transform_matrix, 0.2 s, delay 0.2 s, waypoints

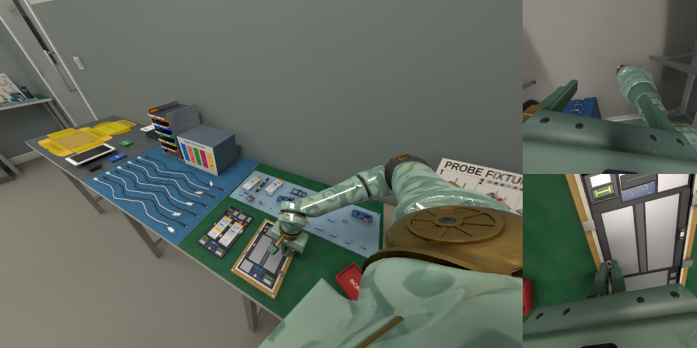R 288 -318 926, 0 0 -100, 92 38 0, 7. L 299 398 1161, 0 0 -100, 0 -100 0, 110. Base. Camera 95 -53 1529, 62 -48 -62, -62 -79 0
right matrix: -0.383 0.924 0.002 0.288 0.924 0.383 0.000 -0.318 -0.001 0.002 -1.000 0.926; gripper: 0.007
left matrix: 1.000 0.001 -0.003 0.299 0.001 -1.000 -0.003 0.398 -0.003 0.003 -1.000 1.161; gripper: 0.110
base: 0.000 0.000 0.000

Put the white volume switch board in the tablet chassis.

right matrix: -0.384 0.923 -0.003 0.288 0.923 0.384 -0.003 -0.318 -0.002 -0.004 -1.000 0.925; gripper: 0.012
left matrix: 1.000 0.001 0.000 0.298 0.001 -1.000 0.000 0.397 0.000 0.000 -1.000 1.162
